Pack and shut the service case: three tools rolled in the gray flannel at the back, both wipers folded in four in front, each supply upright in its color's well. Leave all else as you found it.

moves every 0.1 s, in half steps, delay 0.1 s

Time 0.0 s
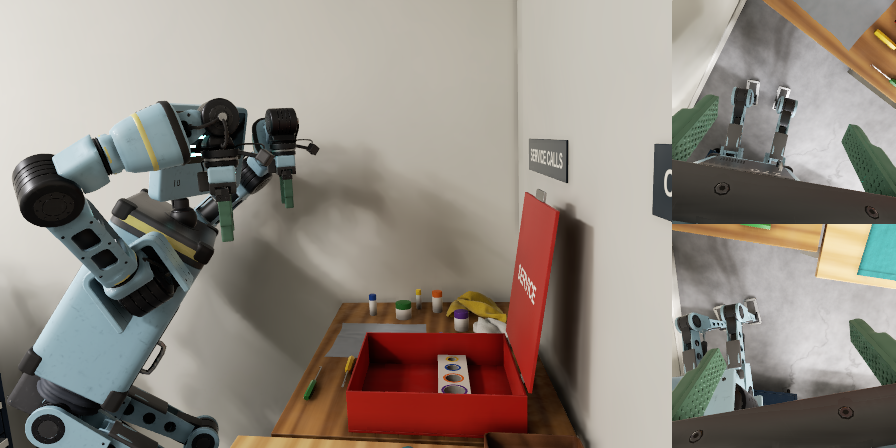C509 R447541497501600501518500402110e379514470 L466541597501600500518500402110e435523658

hold
R500496500 L500496500
R498488500e507498488 L498488500e498488500
R498478500e511492481 L498476500e494476498
R500468500e511480483 L498466500e492466498
R500458500500500498500e509472488 L500458500e492460494
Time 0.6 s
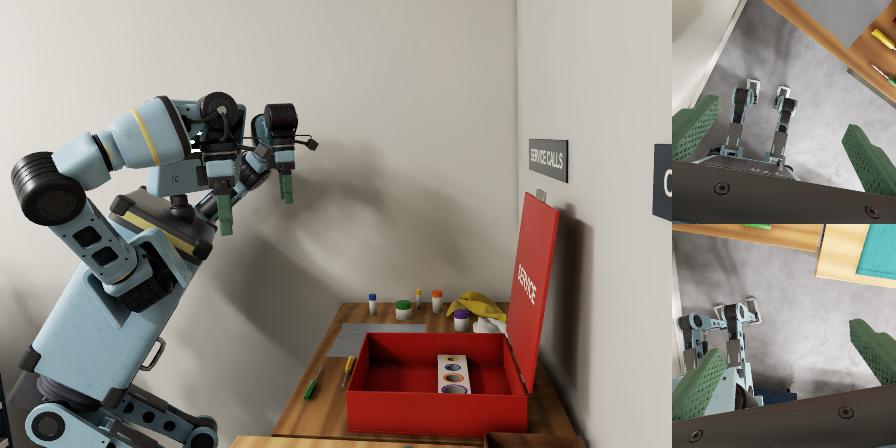C509 R447538496501600501518500402110e380513468 L465537597501600500518500402110e434520657

R498448500e508466492 L500448500500500498500e488454491
R498450500e508464494 L500450500e488456491
R500456500e506464496 L498456500e490458493
R500464500e504466496 L500464500e494462496
R500462500e502464496 L500462500e494462496
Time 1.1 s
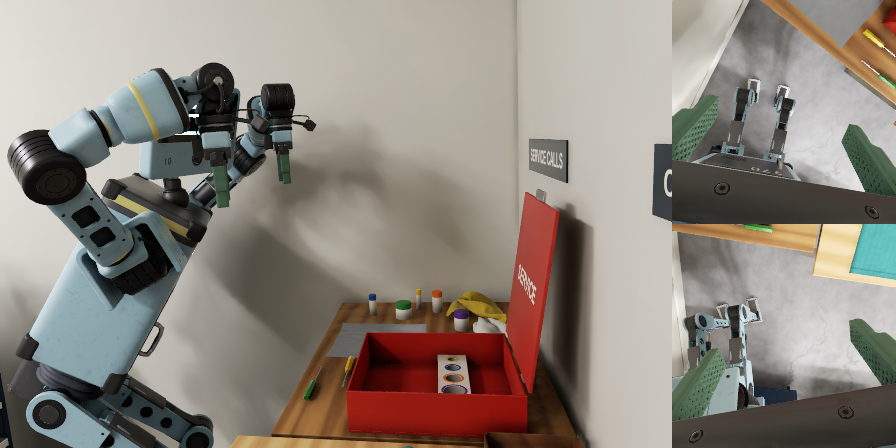C509 R446525497502600501518500402110e382504466 L465524596501600500518500402110e432509656

R500458500e504462496 L500458500e492458496
R500456500e502460496 L498456500e492456494
R500460500e502462496 L500460500e492458496
R500460500e502462498 L500460500e492458496
R500460500e500462498 L500460500e492460496
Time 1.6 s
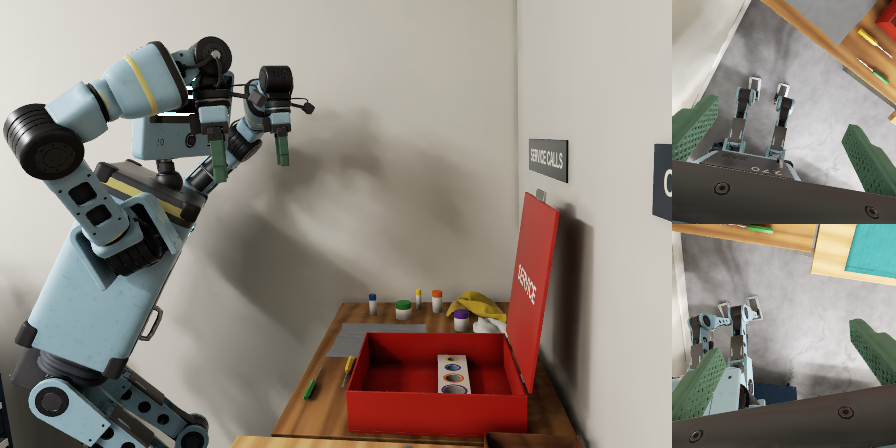C509 R446514496502600501518500402110e383494465 L465513596501600500518500402110e430497654

R500458500e500460498 L500458500e492460496
R500458500e500460496 L500458500e492458496
R500460500e498458496 L498458500e492458496
R498458500e498458496 L500458500e492458496
R498458500500500498500e498458496 L500458500e492458496
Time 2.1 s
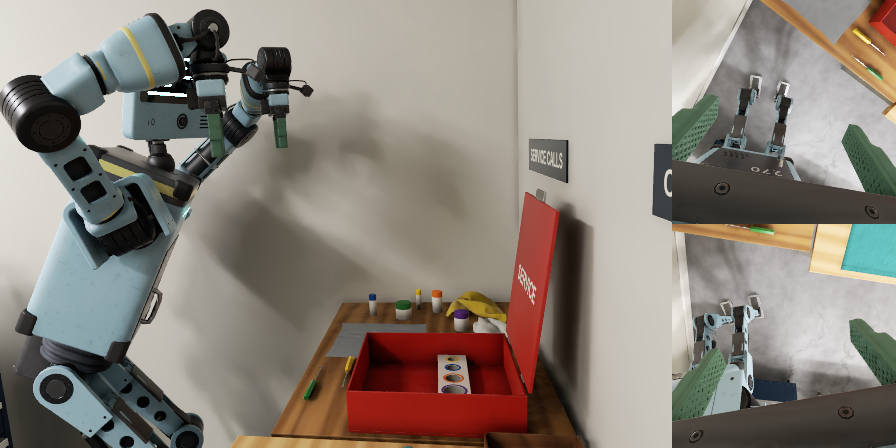C509 R446503496502600501518500402110e383483464 L465502596501600500518500402110e427486653

R500460500e498456496 L500460500e492458496
R502460500500500500500e500454496 L500460500e492458496
R502464500e502454496 L502464500e492460496
R504474500500500502500e500458494 L504476500e492464500
R504488500e504472494 L504490500500500502500e496478500
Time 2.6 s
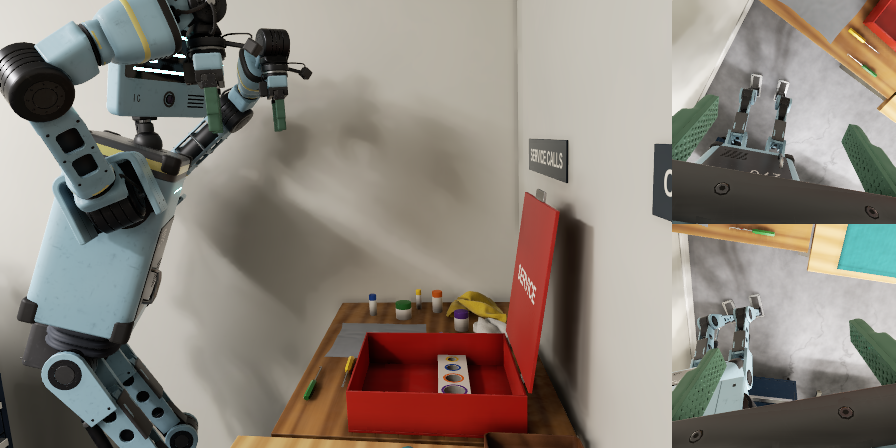C509 R446492496502600501518500402110e383471463 L465491596501600500518499402110e425475652

R504498500500500502500e506490496 L504500500
Re506502498 L504504500
hold
hold
hold
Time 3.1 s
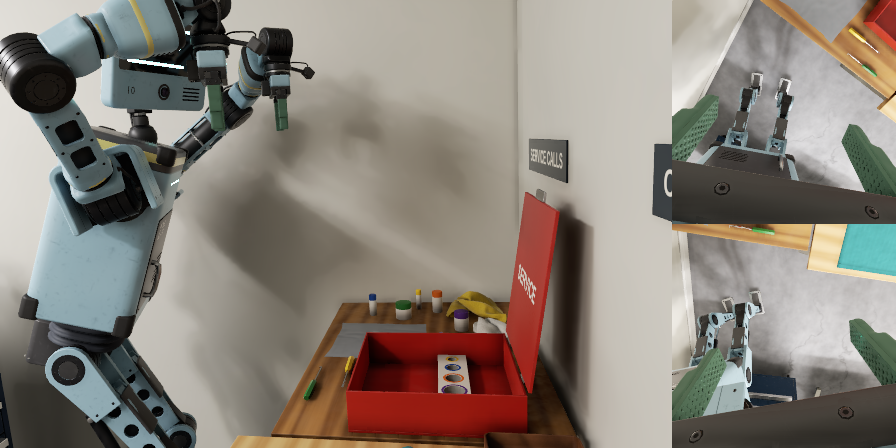C509 R447492496500600501518501402110e384468462 L466491597500600500518500402110e425473652

R500498500 B501499500
B505496497
B513490493
B522484488
B531477483
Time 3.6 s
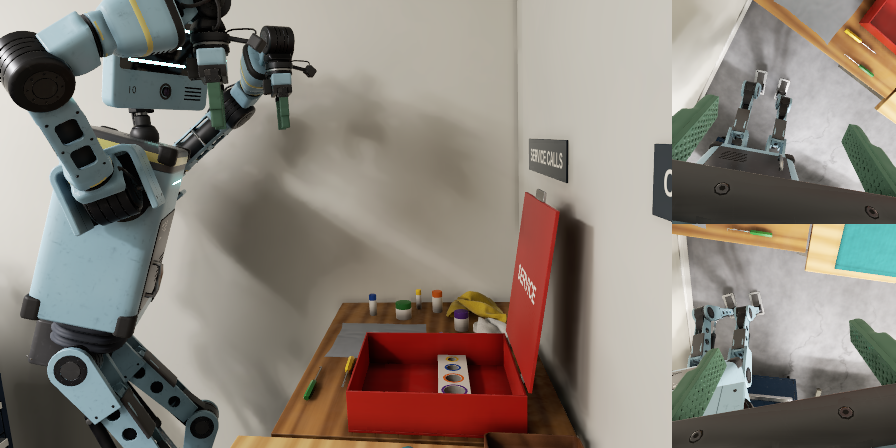C509 R449491494501600500517500401110e386468461 L469491594501600499516499401110e428472650

B537472479
B542468477
R500500498 B545465476
B546464475
B545465474
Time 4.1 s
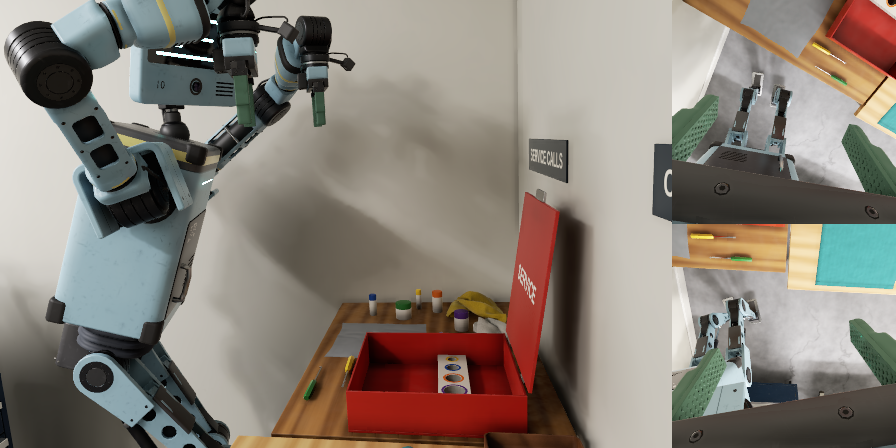C509 R466491474501600501509500400110e399468447 L494491571501600500508500400110e455472632

B544466475
B540469478
B534474481
B527479485
B520485489
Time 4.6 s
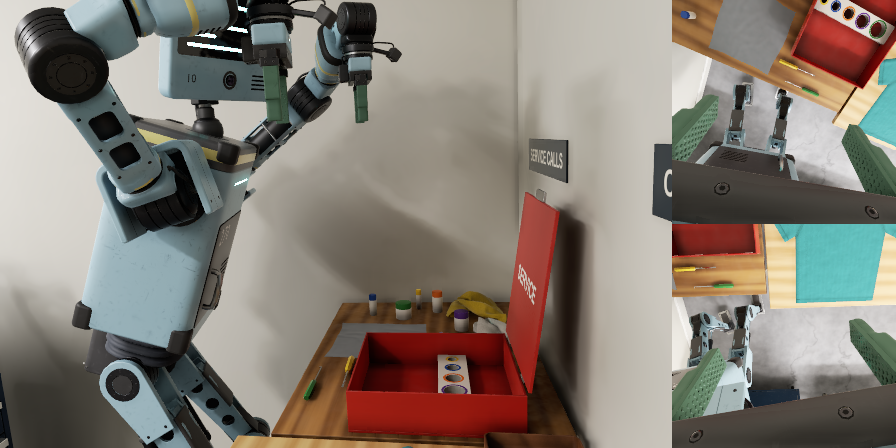C509 R481492451500600501500501400110e411468431 L517491546500600500500500400110e484472610

B511492494
hold
hold
hold
L500500500
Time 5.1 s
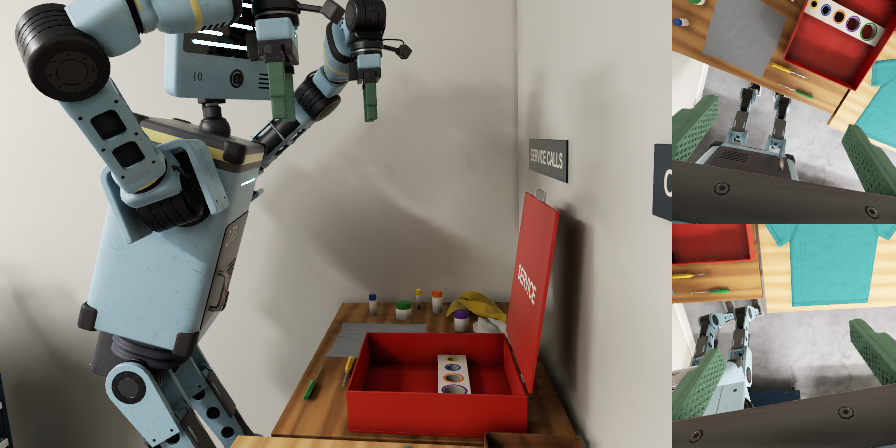C509 R482491448501600500499501400110e414468427 L520491543501600500499500400110e490472604

hold
hold
hold
hold
hold
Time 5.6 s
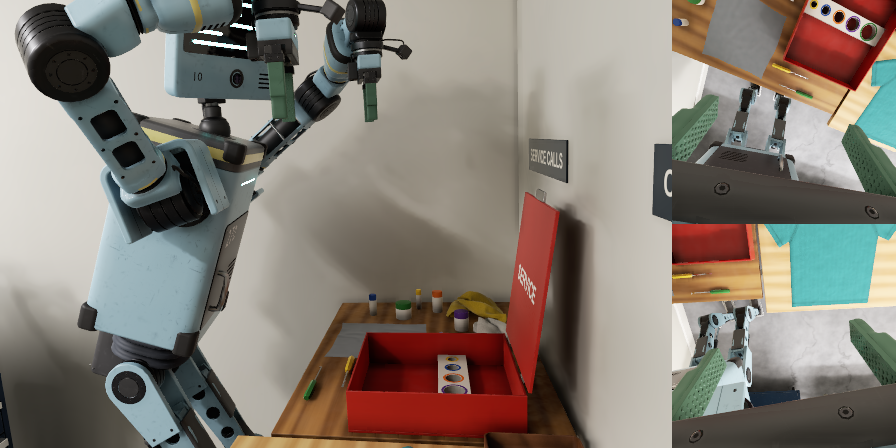C509 R482492448501600501499501400110e414468427 L520491543501600500499500400110e490472604

hold
R502508502500498500500 L504506500500502500500
R504516508500494500496 L506512502500506500496e500498508
R509530517500490500500 L510524507500514498500e501498516
R513544523500484500496 L513534511500520498496e503500524
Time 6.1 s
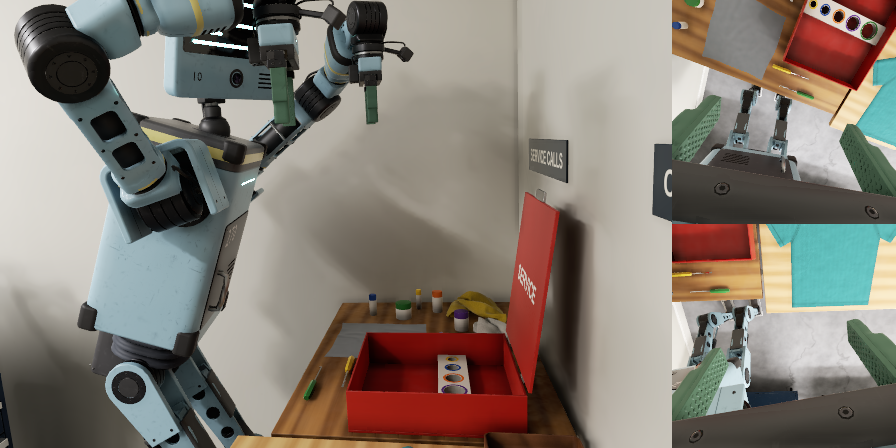C509 R483494449501600500502500400106e414468426 L521493543501600500495500400106e491473605

R516562531500480500500 L519550513502526498500e513514527
R520570535500476500495 L523556513502530498495e521524525
R522578539500472500500 L525562513500532498500e524532529
R522582541500472500495 L525564515500534498495e522532529
R520582541500472500500 L525564515500534496500
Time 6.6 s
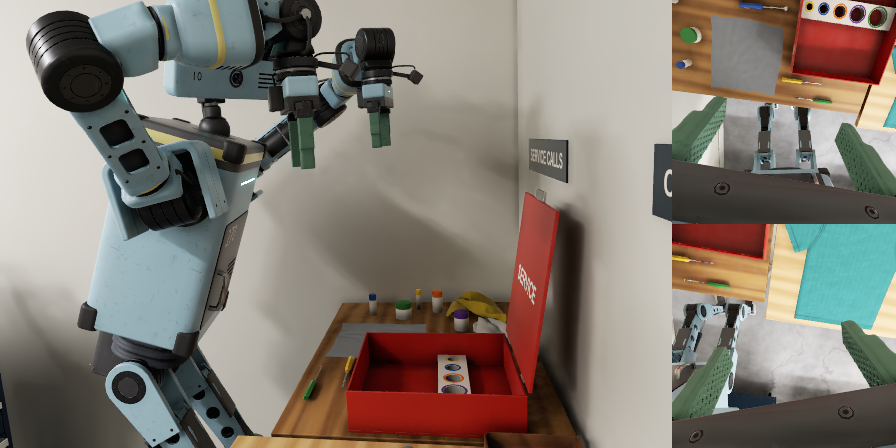C509 R488512458500600500523500403092e420472423 L526507546503600500469501405092e494477612

R520580541502472500496 L525564515500534496496
R522580541502472500500 L525562513502534496500
R522582541500472500495 L525564515502534498495
R522582539500472500500 L525564515500534498500
R520580541502472500495 L527564516500534498495
